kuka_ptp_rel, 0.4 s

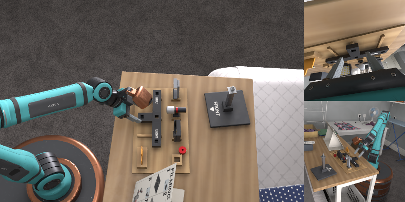R joints -25 -24 135 -32 39 52, 497 123 70, 62 -8 -78, 12 99 0, 68. Camera 502 -669 1482, 4 51 -86, 99 -11 -2

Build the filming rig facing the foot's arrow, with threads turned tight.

PTP_REL {A1 2.23, A2 3.36, A3 0.91, A4 -1.41, A5 -4.95, A6 1.12}
